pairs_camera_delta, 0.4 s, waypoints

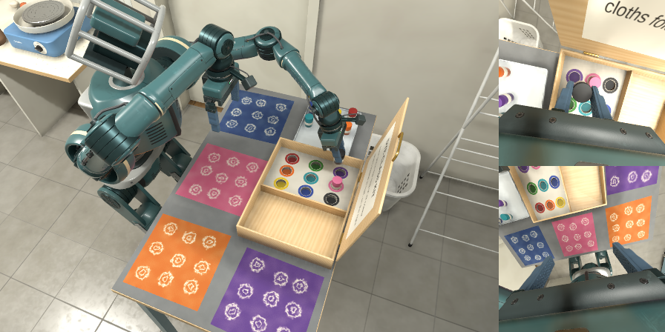R -61 -142 979, 5 61 79, -38 74 -55, 110. L 290 -37 1210, 35 66 66, -38 75 -54, 32. Base. Camera 1091, -5 -61 -79

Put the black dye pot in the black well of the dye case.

R: position x=+0 y=+0 z=+0 rotation rx=+0.1 ry=+0.0 rz=+0.0 | L: position x=-23 y=+72 z=-44 rotation rx=-0.2 ry=+0.2 rz=+0.0 grip=-8 | base forward=+0 left=+0 turn_left=+0.0
